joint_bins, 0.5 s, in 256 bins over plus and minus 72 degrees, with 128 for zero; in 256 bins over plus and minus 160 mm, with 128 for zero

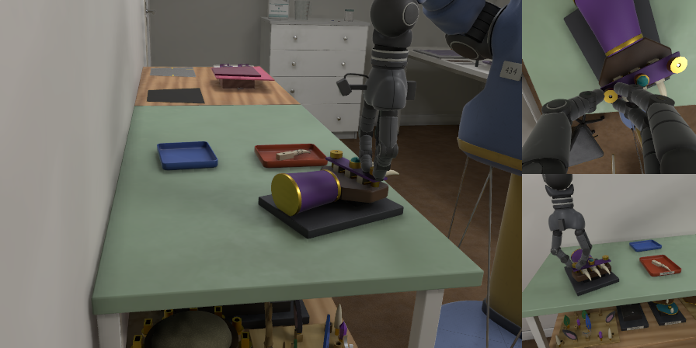R joints 127 7 -120 100 -59 31 -58, 720 95 921, 0 0 -100, -51 -86 0, 14, tips 0 -19 176, 15 17 177, -15 17 178. Torso joints 512. Camera 1366 749 1225, -49 -80 -34, -86 51 3

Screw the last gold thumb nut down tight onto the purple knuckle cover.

122 131 137 127 117 124 214 0 128 128 128 128 128 128 128 128 128 128
